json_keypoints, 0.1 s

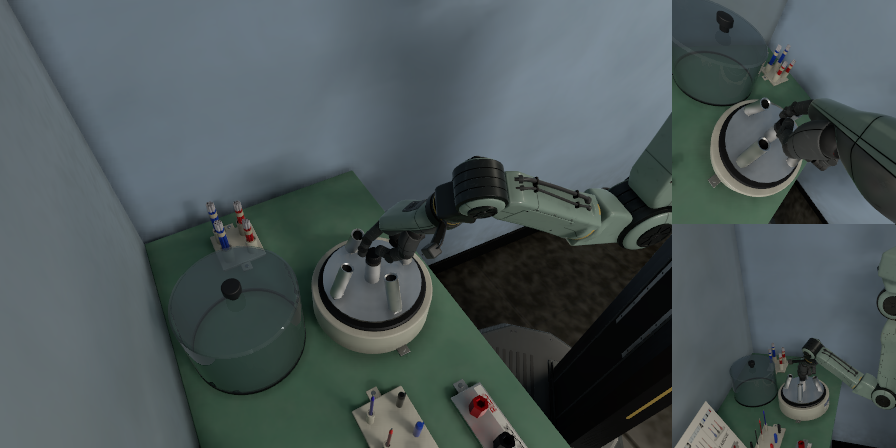R 462 119 984, -12 7 -99, 87 -48 -14, 0, tips 41 93 113, 49 135 143, 7 48 77, -13 45 71. Base. Camera 449 626 1669, 18 -63 -76, -97 -25 -2
{"arm": {"points": [476.2, 110.3, 1102.4, 453.4, 123.3, 984.9, 470.7, 113.7, 982.2], "thumb": [41.2, 93.2, 113.1], "index": [48.7, 134.8, 142.7], "middle": [6.8, 48.1, 77.1], "ring": [-13.2, 45.0, 70.8]}, "base": [0.0, 0.0, 0.000]}

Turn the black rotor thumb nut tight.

{"arm": {"points": [455.7, 96.0, 1102.8, 433.0, 108.9, 985.2, 450.1, 98.9, 982.5], "thumb": [41.8, 92.9, 113.7], "index": [37.6, 137.2, 142.7], "middle": [6.7, 47.9, 77.5], "ring": [-13.2, 45.0, 70.7]}, "base": [0.0, 0.0, -0.001]}
